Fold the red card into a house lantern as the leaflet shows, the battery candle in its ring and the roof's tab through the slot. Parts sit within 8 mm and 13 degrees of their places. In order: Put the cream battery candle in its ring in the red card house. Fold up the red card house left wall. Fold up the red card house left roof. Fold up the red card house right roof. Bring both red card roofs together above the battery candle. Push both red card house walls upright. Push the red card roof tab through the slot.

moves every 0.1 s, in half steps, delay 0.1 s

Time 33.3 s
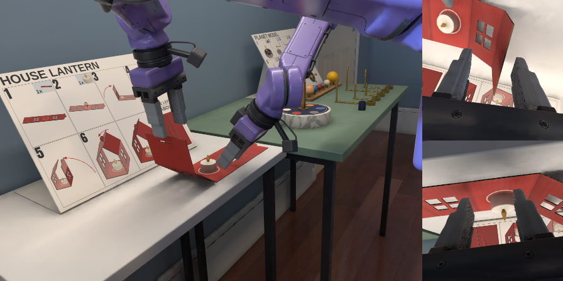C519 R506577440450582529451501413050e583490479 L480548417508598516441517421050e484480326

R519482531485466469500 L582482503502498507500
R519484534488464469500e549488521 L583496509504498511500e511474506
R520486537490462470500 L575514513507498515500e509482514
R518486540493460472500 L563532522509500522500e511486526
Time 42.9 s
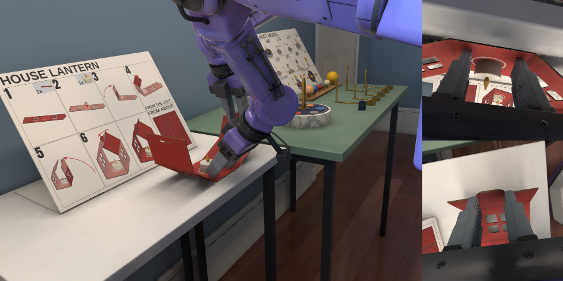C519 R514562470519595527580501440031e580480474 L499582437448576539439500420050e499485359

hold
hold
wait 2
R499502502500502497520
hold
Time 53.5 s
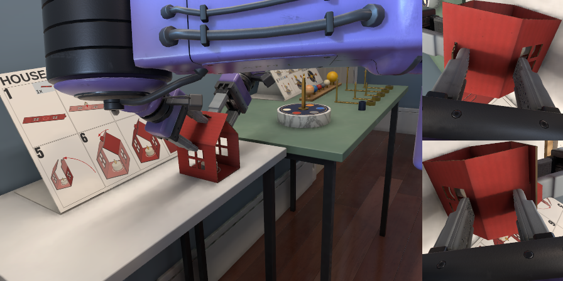C519 R499560448452560436464420452051e602493487 L489560436546564561462577449056e481502323

hold
hold
R505492506 L496494492
R511482516 L490482483
R524460528 L482458467
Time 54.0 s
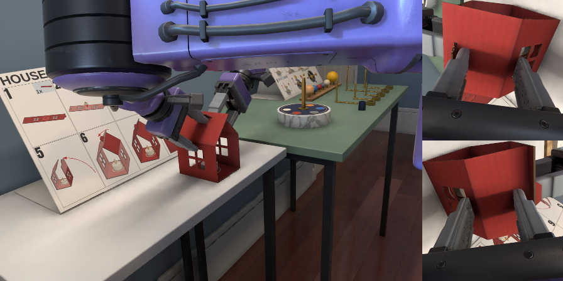C519 R499560449452560436464420453051e603493487 L489559435546565561461576448056e481501322

R537438534500500500540 L480434456500500500538
R550412537500500500540e570472507 L483410445e499458440
R558396533500500500535e581470505 L488392439e503454435
R559388528e582472500 L492384440e507452433
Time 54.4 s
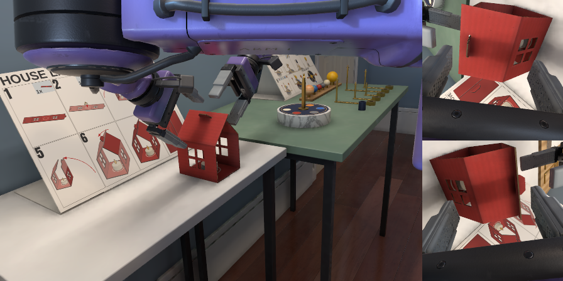C519 R506547454451560436464420453094e613489488 L486547427545565561461576448094e480495313

R555392523e574476497 L494388444e509454440
R538424516 L498422459e508470459
R520458510500498500500 L499458477
hold
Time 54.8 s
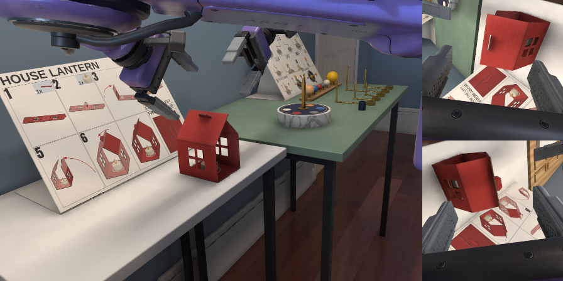C519 R514533457451560436464420452094e623486488 L485532419545565561461576448094e482489305

hold
L499500502
hold
hold
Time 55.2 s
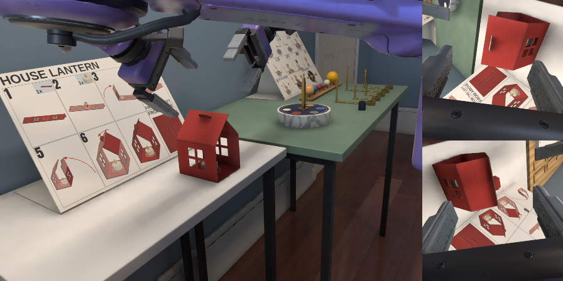C519 R514533458452560436464420452094e623485488 L485532419546565561461576448094e482489305

hold
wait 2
L500498500
hold
hold
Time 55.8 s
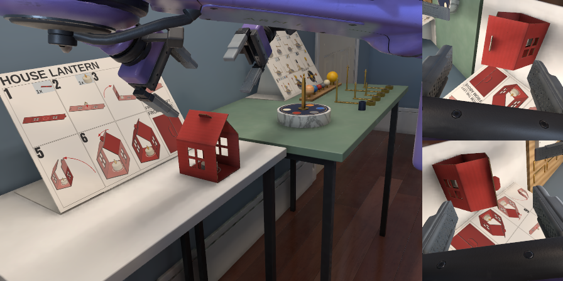C519 R514533458452560436464420452094e623485487 L485531419546565561461576448094e482489305

hold
hold
hold
hold
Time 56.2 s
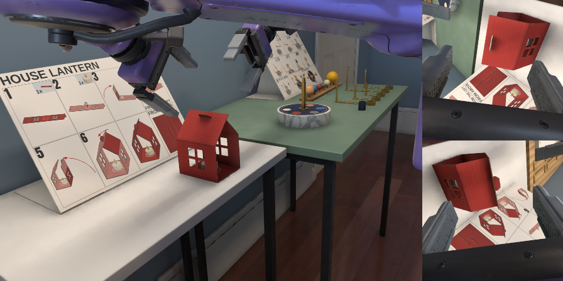C519 R514533458452560436464420452094e623485487 L485531419546565561461576448094e482488305

hold
hold
hold
hold
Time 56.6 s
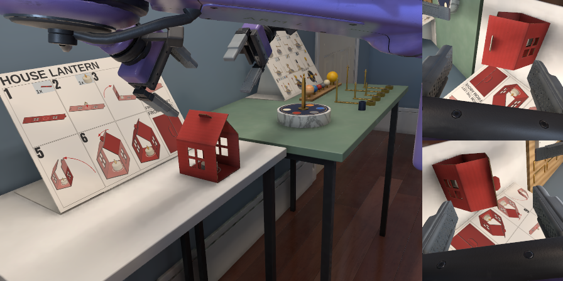C519 R514533458452560436464420452094e623485487 L485531419546565561461576448094e482488305

done
